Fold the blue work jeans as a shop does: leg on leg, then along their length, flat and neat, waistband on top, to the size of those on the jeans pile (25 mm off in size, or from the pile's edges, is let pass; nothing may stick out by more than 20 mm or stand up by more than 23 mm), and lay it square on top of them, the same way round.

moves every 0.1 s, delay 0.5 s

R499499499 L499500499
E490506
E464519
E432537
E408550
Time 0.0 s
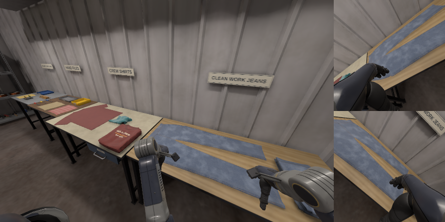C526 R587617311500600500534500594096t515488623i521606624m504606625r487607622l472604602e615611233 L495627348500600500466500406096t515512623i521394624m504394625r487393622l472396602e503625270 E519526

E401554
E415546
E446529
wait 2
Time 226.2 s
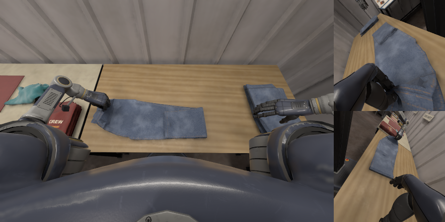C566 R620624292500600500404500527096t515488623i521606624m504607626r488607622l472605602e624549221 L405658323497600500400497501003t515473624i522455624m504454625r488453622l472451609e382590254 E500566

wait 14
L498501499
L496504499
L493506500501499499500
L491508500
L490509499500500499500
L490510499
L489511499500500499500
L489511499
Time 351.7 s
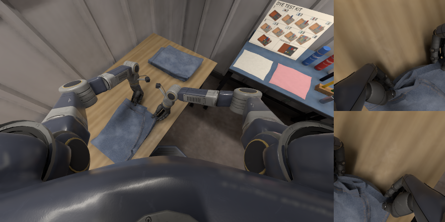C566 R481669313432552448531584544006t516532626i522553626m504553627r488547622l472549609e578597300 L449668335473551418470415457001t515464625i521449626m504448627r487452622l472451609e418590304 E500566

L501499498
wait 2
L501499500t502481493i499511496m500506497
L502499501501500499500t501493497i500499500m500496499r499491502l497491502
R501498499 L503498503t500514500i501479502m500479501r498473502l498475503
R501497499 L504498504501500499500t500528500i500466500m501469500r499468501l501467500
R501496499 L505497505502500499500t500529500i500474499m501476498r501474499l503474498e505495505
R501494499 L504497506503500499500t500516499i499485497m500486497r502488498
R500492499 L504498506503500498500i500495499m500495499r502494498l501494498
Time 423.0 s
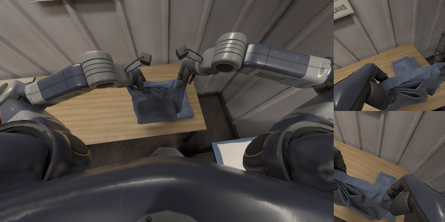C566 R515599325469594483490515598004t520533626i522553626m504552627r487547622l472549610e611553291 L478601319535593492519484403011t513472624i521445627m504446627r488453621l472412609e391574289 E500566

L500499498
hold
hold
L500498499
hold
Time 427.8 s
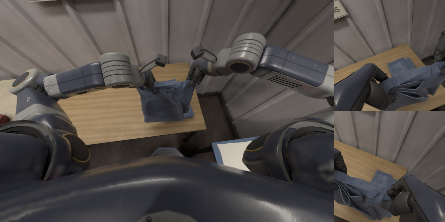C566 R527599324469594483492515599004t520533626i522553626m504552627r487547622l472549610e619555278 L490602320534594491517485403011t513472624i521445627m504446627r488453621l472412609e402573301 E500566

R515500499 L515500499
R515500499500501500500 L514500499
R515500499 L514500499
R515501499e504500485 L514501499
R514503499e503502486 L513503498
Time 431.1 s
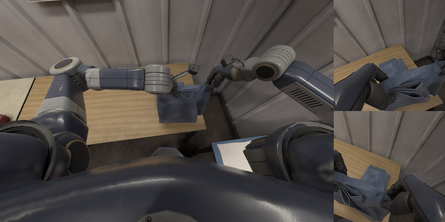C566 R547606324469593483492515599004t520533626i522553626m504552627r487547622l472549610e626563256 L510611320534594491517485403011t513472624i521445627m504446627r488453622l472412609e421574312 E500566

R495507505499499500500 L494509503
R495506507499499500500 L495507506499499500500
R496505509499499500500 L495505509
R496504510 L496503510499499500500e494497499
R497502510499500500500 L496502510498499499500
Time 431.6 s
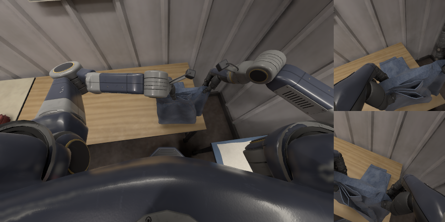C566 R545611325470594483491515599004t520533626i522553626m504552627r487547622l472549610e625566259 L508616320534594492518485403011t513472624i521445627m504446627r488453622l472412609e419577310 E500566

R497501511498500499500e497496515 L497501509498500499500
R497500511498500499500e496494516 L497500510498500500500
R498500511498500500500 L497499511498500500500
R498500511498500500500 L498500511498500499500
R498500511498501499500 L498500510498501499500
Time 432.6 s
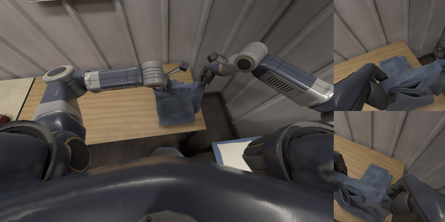C566 R542615337470593477490521597004t520533626i522553626m504552627r487547622l472549610e621566273 L505621331535593486519479404011t513472624i521446627m504446627r488452622l472412609e414578307 E500566

R498502511498500499500 L498502511497500500500e501496502
R498502511498501500500 L498502511498500500500
R499502511497501500500 L498502511498501499500
R499502511497500499500 L498502510497501499500
R498503510498500499500e492497513 L497502510497500500500
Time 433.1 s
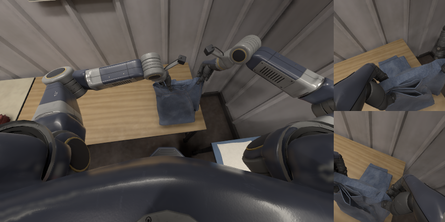C566 R542617345471592472491526596004t520533626i522553626m504552627r487547622l472549610e617566279 L505623338536592481518474405011t513472624i521446627m504446627r488452622l472412609e414578307 E500566

R498503510498500500500e492497512 L498502510498500500500
R498503511497501500500 L498503511498500499500
R498503510497501499500 L497503511497500499500
R499503509498500499500 L497503509497500500500
R499502508498500500500 L498502508498500500500
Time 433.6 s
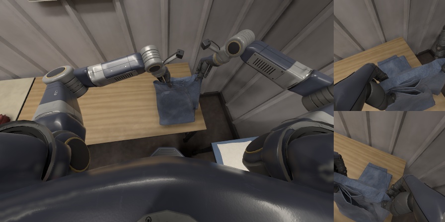C566 R541618351471590468492531595004t519533626i522553626m504552627r487547622l472549610e614566286 L504624344536590476517469406011t513472624i521446627m504446627r488452622l472412609e415578308 E500566

R498502506 L499501506
R499501504 L499500504499501500500
R500499501500500499500
hold
hold
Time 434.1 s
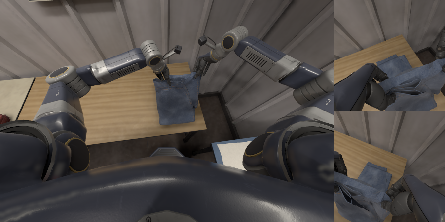C566 R541621357472589464493536593004t519533626i522553626m504552627r487547622l472549610e609566291 L504627350536589472516464408011t513472624i521446627m504446627r488452622l472412609e417579308 E500566

hold
hold
hold
hold
hold
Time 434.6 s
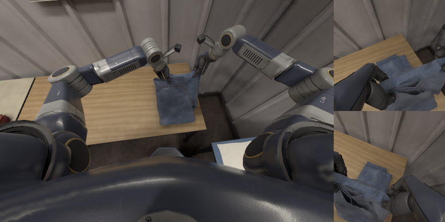C566 R541622359472589463493537593004t519533626i522553626m504552627r487547622l472549610e608566292 L504628352536588470515463408011t513472624i521446627m504446627r488452622l472412609e417579308 E500566

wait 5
R500499497 L499498497 B501500500
R500499496 L499498496 B503500500
R500499495 L500499495 B504501500
R500499494 L500499495e499497501 B505501500
R500498493 L500498493 B506501501
R501498492 L500498492 B507501501
R501498490 L501499491 B508501501
R501499489 L501498489 B509501500
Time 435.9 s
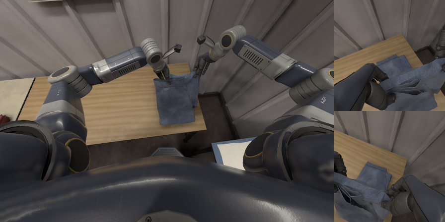C566 R541622358472589463493537593004t519533626i522553626m504552627r487547622l472549610e609566292 L504628351536588470515463408011t513472624i521446627m504446627r488452622l472412609e417579309 E500566

R502499489 L501498489 B509502500
R503499488500501500500e505497494 L502498489 B510502501
R501498487 L501498487 B512501501
R501498487 L501498486 B512501501
R502499487 L502499487 B513502501
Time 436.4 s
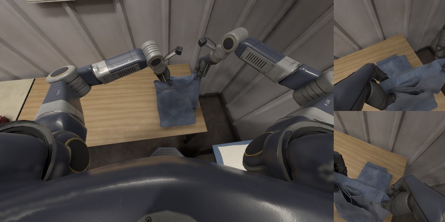C566 R542622353472589463493537593004t519533626i522553626m504552627r487547622l472549610e611567288 L505627346536588470515463408011t513472624i521446627m504446627r488452622l472412609e416579308 E500566

R503499485 L502499486 B514502501
R502498484 L501499484e499499500 B514502501
R502498484 L501499484 B514503501
R503498483 L502498483500501500500 B515503501
R502499482499500500500e506497490 L502498483 B516502501
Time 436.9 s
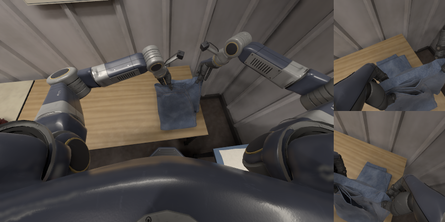C566 R543622347472589463494536593004t519533626i522553626m504552627r487547622l472549610e615566284 L506628341536589471515463408011t513472624i521446627m504446627r488452622l472412609e416580307 E500566

R502499482 L502498483 B516502501
R503499483 L503499483 B516502502
R503499483 L503499483 B516502502
R503498482500501500500 L502498482 B516503501
R503498481 L502498482e501500501 B516503501
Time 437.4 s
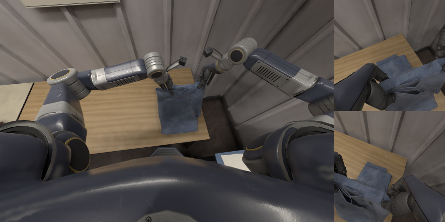C566 R545622337471588463494537593004t519533626i522553626m504552627r487547622l472549610e619566277 L508628331536589471515463408011t513472624i521446627m504446627r488452622l472412609e416581307 E500566

R502499481 L502498482e502499502 B517502501
R502499483 L502498482e502501501 B517502501
R503499484 L502499483499501500500e502502500 B516503501
R502499483 L502499484e503501501 B516503501
R501498482 L501498483 B516502501
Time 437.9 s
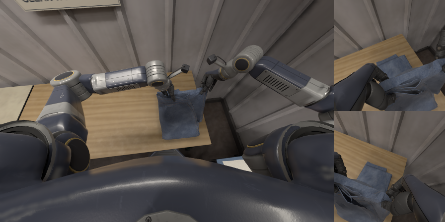C566 R547622329471588463495537593004t519533626i522553626m504552627r487547622l472549610e622567269 L509628323536589470515463408011t513472624i521446627m504446627r488452622l472412609e417582307 E500566

R502498483 L501498483 B515502501
R503499484 L502499484 B514502502
R502499484 L502499485 B514502501
R502499485e503495489 L502498485 B514502501
R502499486500501500500e502496489 L501499486 B513502501
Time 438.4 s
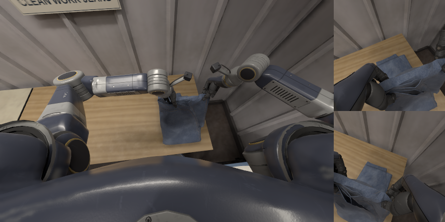C566 R548622320471588463495537593004t519533626i522553626m504552627r487547622l472549610e624567261 L511628314536588470514463408011t513472624i521446627m504446627r488452622l472412609e419583308 E500566

R501498487 L500499487500501500500 B512502501
R500498487 L501498487 B511502501
R501499487 L501498488 B511501501
R501499488 L500499489e504499501 B510501501
R501499490 L501499490e502498502 B509501500
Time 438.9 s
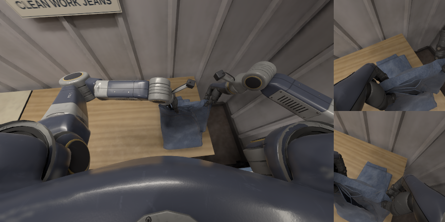C566 R550622312471588464496537593004t519533626i522553626m504552627r487547622l472549610e626566254 L512628306536588470514463408011t513472624i521446627m504446627r488452622l472412609e421585308 E500566

R501499491 L500498492 B508501500
R500498492 L500498492 B507501501
R500498493 L500498493 B506501501
R499499494 L499499494 B505501500
R500499495 L499499495 B503501500
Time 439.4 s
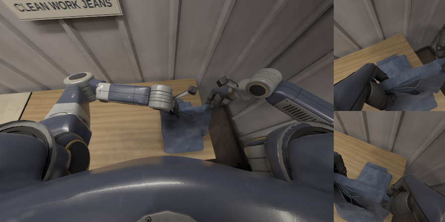C566 R551622306471588464496537593004t519533626i522553626m504552627r487547622l472549610e626566247 L514628300535588469513463408011t513472624i521446627m504446627r488452622l472412609e424585309 E500566

R500499496 L499499496 B502501500
L499498496
hold
hold
R499498499
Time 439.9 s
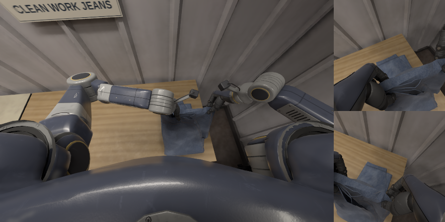C566 R552622303471588464496537593004t519533626i522553626m504552627r487547622l472549610e627566243 L514628297535588469513463408011t513472624i521446627m504446627r488452622l472412609e426586309 E500566

hold
hold
L499499499
hold
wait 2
R499499499
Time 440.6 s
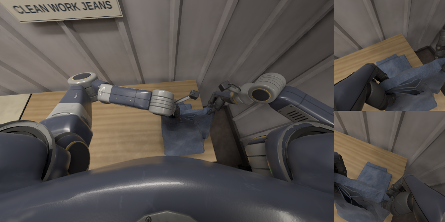C566 R551622303471588464496537593004t519533626i522553626m504552627r487547622l472549610e626566243 L514628297535588469513463408011t513472624i521446627m504446627r488452622l472412609e426586309 E500566

R499499500 L498499500
R498499503 L498499503
R498499506499500500500 L498499506
R498500509 L498499509499500500500
R498501511499500500500 L497500511498500500500
R498501513498500500500 L497501512498500499500
R498502513498500499500 L498501512498500499500
R498503513498500499500 L497502513
R498503513498500500500 L497502513498499499500e494497499
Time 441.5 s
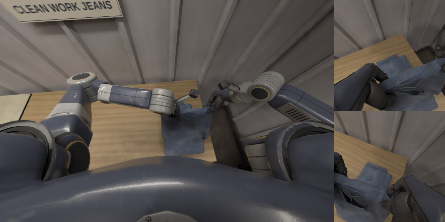C566 R551622305471588463496538593004t519533626i522553626m504552627r487547622l472549610e626566247 L514628299535588469513463408011t513472624i521446627m504446627r488452622l472412609e425586309 E500566

R498503513498500500500 L498503512
R498503513498500499500 L498503512498500500500
R498504513498500499500 L497503513498500500500
R498505513498500500500e496499516 L497503513498500499500
R498505512498500500500 L498504512498500499500
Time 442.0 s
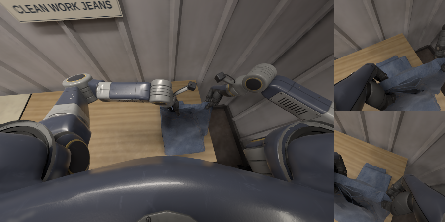C566 R551624313471587459496541591004t519533626i522553626m504552627r487547622l472549610e625567256 L513630307536587465513458410011t513472624i521446627m504446627r488452622l472412609e421586308 E500566

R498505512498500500500 L498505512498500500500
R498506512498500500500 L498506511498500500500
R498507512498500499500 L498506511498500499500
R498508512498500499500 L498506511497499499500
R499507511498501500500 L497506511497499500500
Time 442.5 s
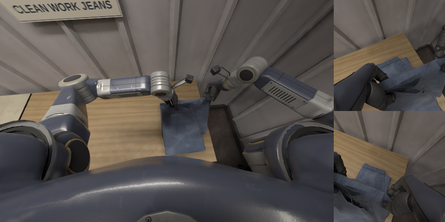C566 R550627320471585456496545589004t519533626i522553626m504552627r487547622l472549610e623568265 L513632314537585462513455412011t513472624i521446627m504446627r488453622l472412609e419586306 E500566

R499507511498501500500 L498507511498500500500
R498508511498500499500 L498507510498500499500e501499501
R498509510497500499500 L498508509498500500500
R498508509497500500500 L498508509498500500500
R498507508498500500500 L498507508497500500500
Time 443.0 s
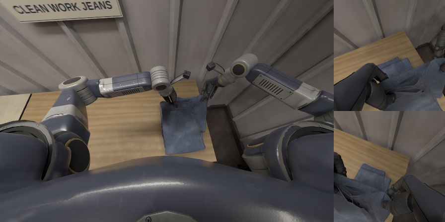C566 R549632327472583452496549587004t519533626i522553626m504552627r487547622l472549610e620570272 L513637320537583458513451414011t513472624i520446627m504446627r488452622l472412609e419588306 E500566

R499506506499500499500 L498505506
R499505504499500499500 L499503503499500499500
R499502502 L499502501
L498500500
hold
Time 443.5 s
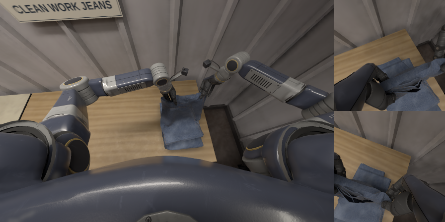C566 R549637333472580448497554584004t519533626i522553626m504552627r487547622l472549610e616573278 L512642326537581454513446417011t513472624i520446627m504446627r487452622l472412609e420588305 E500566

hold
hold
hold
hold
R498499499e498498504
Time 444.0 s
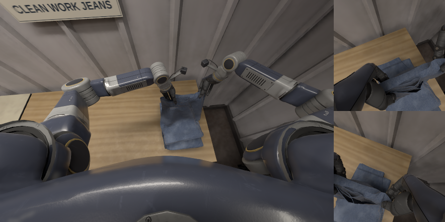C566 R549639335472580447497555584004t519533626i522553626m504553627r487547622l472549610e615573280 L512643328538580453512446417011t513472624i520446627m504446627r487452622l472412609e420589305 E500566

Re498498504 L498499499
hold
hold
hold
L499498498
hold
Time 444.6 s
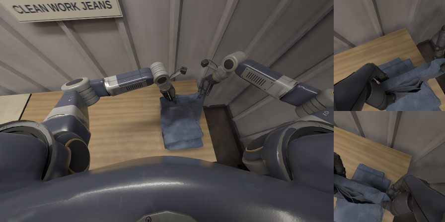C566 R549639335472580447497554584004t519533626i522553626m504553627r487547622l472549610e615573280 L512643328538580453512446417011t513472624i520446627m504446627r487452622l472412609e420589305 E500566

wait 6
R500497496 L499497496
R500495493 L500495494
R500492490501500500500 L500492491501500501500
R501490488502500501500 L500490488502500501500
R501489486503500501500 L500489486502500500500
R501488484e507493489 L500488485502500500500
R501488484502500500500e507492489 L501487485502500500500
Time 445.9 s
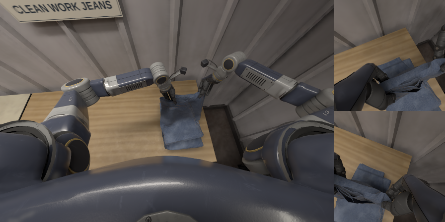C566 R549638334472580447497555584004t519533626i522553626m504553627r487547622l472549610e616573279 L512643327538580453512446417011t513472624i520446627m504446627r487452622l472412609e420589305 E500566

R501487485503499500500 L500487487502500500500e500493504
R501486486 L500486488503500500500
R500486486502500500500 L500485488503500501500
R500486486503500501500 L500485488502500501500
R500485486503500501500 L500485488502500500500
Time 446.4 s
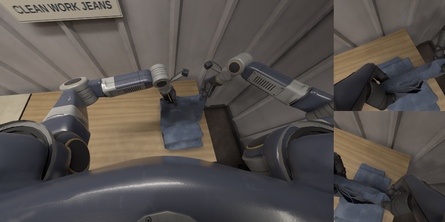C566 R550633328471582450497551586004t519533626i522553626m504552627r487547622l472549610e620570272 L512638321537582457513449415011t513472624i521446627m504446627r487452622l472412609e419588306 E500566

R500484487503500500500 L500485489503500500500
R500484488503500500500 L500484489503501500500
R500484489503500500500 L500484490503501500500
R500484489503500500500e504490489 L499484491503500500500
R500483490502500501500 L499483492503500500500
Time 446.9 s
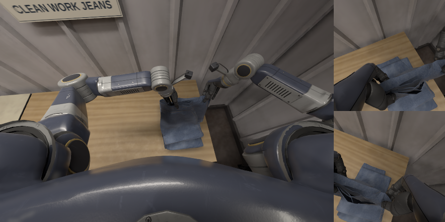C566 R550626321471584455496546589004t519533626i522553626m504552627r487547622l472549610e624567264 L513630315536585461514454412011t513472624i521446627m504446627r487452622l472412609e420585307 E500566

R499482491503500501500 L499482492503500500500e505490505
R499482492503499500500 L499482494503500501500e506489506
R500482493502500500500 L499482495e505488506
R499482494502500500500 L499481496502500500500
R499482495502500500500 L499481497503500500500
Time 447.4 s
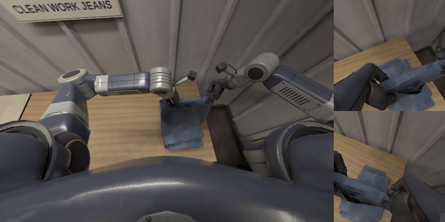C566 R551617315471587460496540591004t519533626i522553626m504553627r487547622l472549610e626563257 L514622310536587467513460409011t513472624i521446627m504446627r487452622l472412609e422582310 E500566

R499482497502500500500 L499482498
R499484497502500500500 L498484498501500500500
R499488497 L498487498501500500500
R499491498 L499490498501500500500
hold
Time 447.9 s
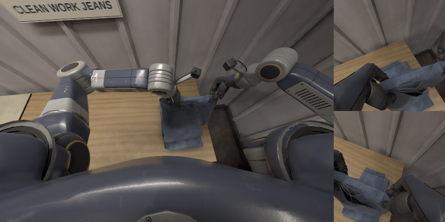C566 R551608312470589465496536593004t519534626i522553626m504553627r487547622l472549610e627559252 L514613308535589471514465407011t513472624i521446627m504446627r487452622l472412609e425576313 E500566

hold
hold
hold
R498498499501500500500 L498498499 B495499500
B483498500
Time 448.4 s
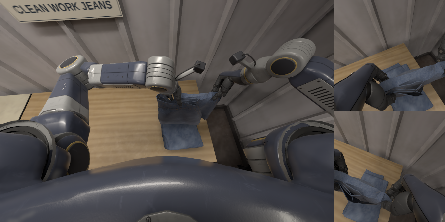C566 R551601311470589467496534594004t519534626i522553626m504553627r487547622l472549610e627557251 L514607308535590474514467407011t513472624i521446627m504446627r488452622l472412609e427573314 E500566

B468497500
R500497491 B456496500
B447495500
B444494500
B445494500
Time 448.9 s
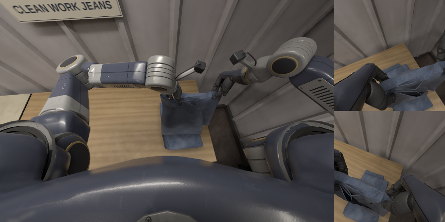C566 R551602311470589467496533594004t519534626i522553626m504553627r487547622l472549610e627557248 L514607307535590473514467407011t513472624i521446627m504446627r487452622l472412609e427573311 E500566

B452495500
B463497500
B476498500
hold
hold
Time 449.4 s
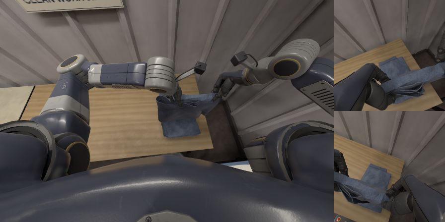C566 R551601311470590468496532595004t519534626i522553626m504553627r487547622l472549610e627558253 L514606308535590474513468406011t513472624i521446627m504446627r488452622l472412609e427573316 E500566

hold
hold
hold
hold
hold
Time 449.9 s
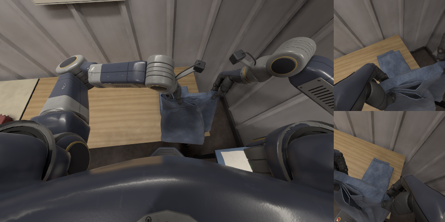C565 R551601312470590468496533594004t519534626i522553626m504553627r487547622l472549610e627558254 L514607309535590474514467406011t513472624i521446627m504446627r488452622l472412609e426573317 E500566

hold
hold
hold
L499499500
R499499498
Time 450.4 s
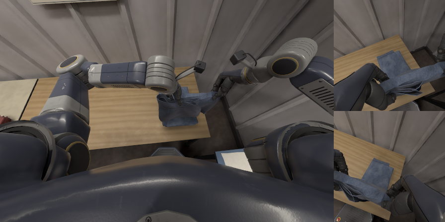C566 R551601311470590467496533594004t519534626i522553626m504553627r487547622l472549610e627558251 L514607307535590474514467407011t513472624i521446627m504446627r488452622l472412609e427573314 E500566

hold
L498498497
hold
hold
hold
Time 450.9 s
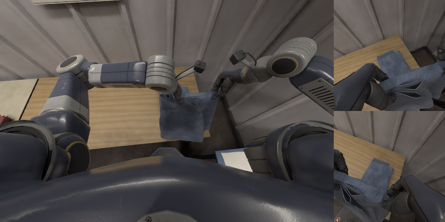C566 R551602311470590467496533594004t519534626i522553626m504553627r487547622l472549610e627558251 L514607308535590473514467407011t513472624i521446627m504446627r488452622l472412609e427573314 E500566

hold
hold
hold
hold
hold
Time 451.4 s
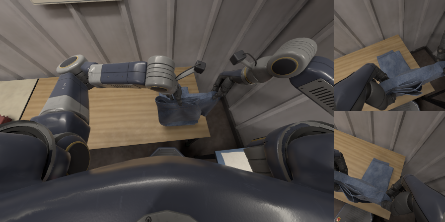C566 R551601311470590467496533594004t519534626i522553626m504553627r487547622l472549610e627558251 L514607308535590473514467407011t513472624i521446627m504446627r488452622l472412609e427573314 E500566

hold
hold
hold
hold
hold
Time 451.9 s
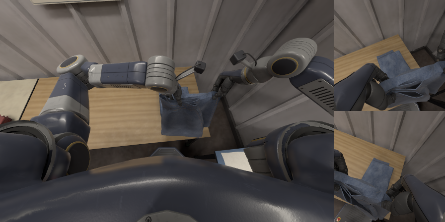C566 R551601311470590467496533594004t519534626i522553626m504553627r487547622l472549610e627558251 L514607308535590473514467407011t513472624i521446627m504446627r488452622l472412609e427573314 E500566

hold
hold
hold
hold
hold
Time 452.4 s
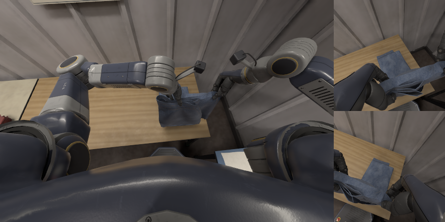C566 R551602311470590467496533594004t519534626i522553626m504553627r487547622l472549610e627558251 L514607308535590473514467407011t513472624i521446627m504446627r488452622l472412609e427573314 E500566

hold
hold
hold
hold
hold
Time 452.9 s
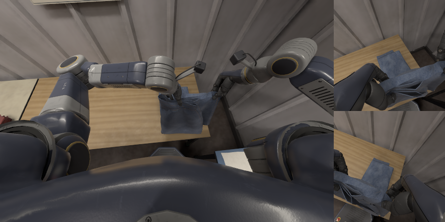C566 R551601311470590467496533594004t519534626i522553626m504553627r487547622l472549610e627558251 L514607308535590473514467407011t513472624i521446627m504446627r488452622l472412609e427573314 E500566

hold
hold
hold
hold
hold
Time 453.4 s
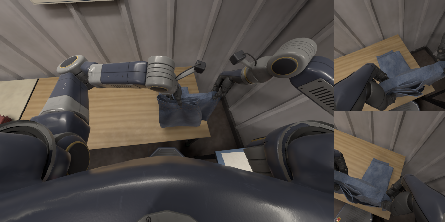C566 R551601311470590467496533594004t519534626i522553626m504553627r487547622l472549610e627558251 L514607308535590473514467407011t513472624i521446627m504446627r488452622l472412609e427573314 E500566

hold
hold
hold
hold
hold
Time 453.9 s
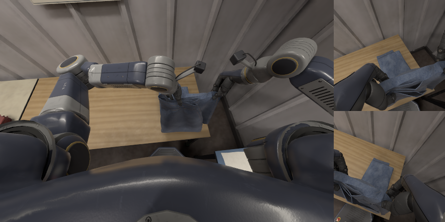C566 R551601311470590467496533594004t519534626i522553626m504553627r487547622l472549610e627558251 L514607308535590473514467407011t513472624i521446627m504446627r488452622l472412609e427573314 E500566

hold
hold
hold
hold
hold
